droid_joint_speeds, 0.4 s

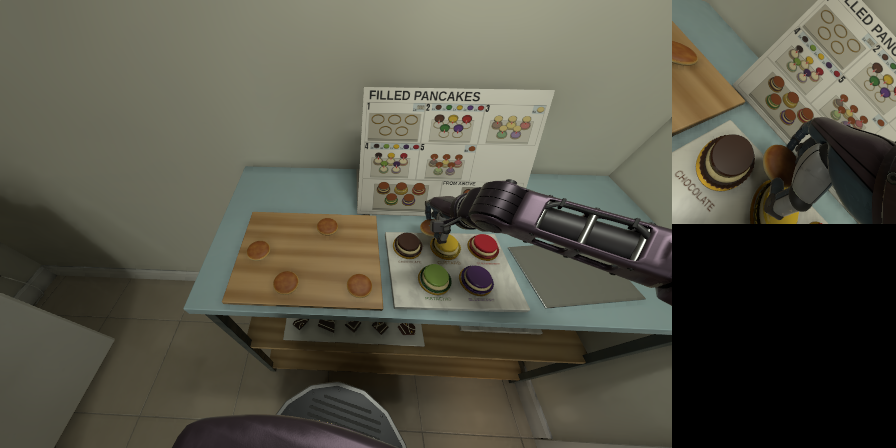R joints 86 46 -98 111 53 -56 56, 521 -92 59, 1 1 -100, 93 38 1, 25, tips 12 14 91, 13 65 91, 5 38 53, -8 36 48, -19 35 43. Torso joints 639. Base. Camera 124 19 505, 61 18 -77, 28 -96 0

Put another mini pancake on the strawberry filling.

[-0.01, 0.50, 0.00, -0.19, 0.41, 0.34, -0.76, 0.87, 0.000, 0.000, 0.000, 0.000, 0.000, 0.000, 0.000, 0.000, 0.000, 0.000, 0.000, 0.000, 0.000, 0.000, 0.000, 0.001, 0.000, 0.000, 0.000]
